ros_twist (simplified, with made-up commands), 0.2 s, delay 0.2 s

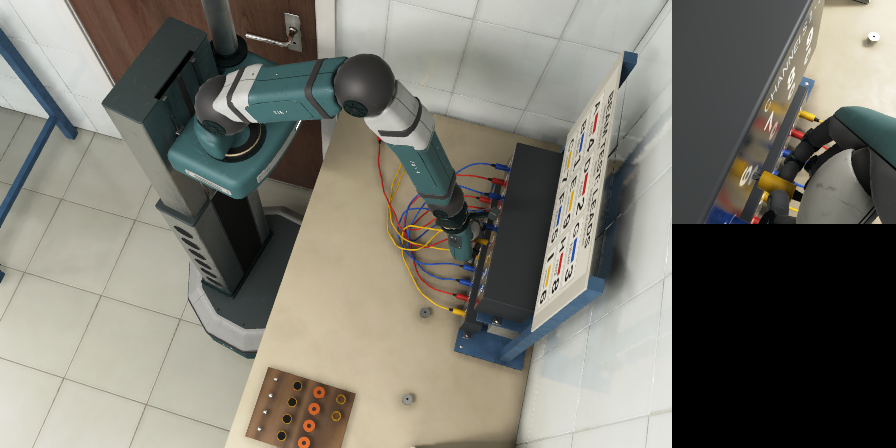R 616 116 1042, 34 64 -69, 16 -76 -63, 2, tips 18 34 106, 19 57 108, 7 45 63. Base. Camera 575 -499 2420, -18 33 -93, 88 47 -1

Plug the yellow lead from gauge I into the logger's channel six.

twist: {linear: {x: 0.002, y: 0.002, z: 0.000}, angular: {x: 0.00, y: 0.00, z: 0.00}}
gripper: {position: 0.000}
thumb: {thumb_x: 0.003, thumb_y: 0.016, thumb_z: -0.013}
index: {index_x: 0.007, index_y: -0.013, index_z: -0.011}
middle: {middle_x: 0.000, middle_y: 0.000, middle_z: 0.000}
cmd_vel: {linear: {x: 0.000, y: 0.000}, angular: {z: 0.00}}
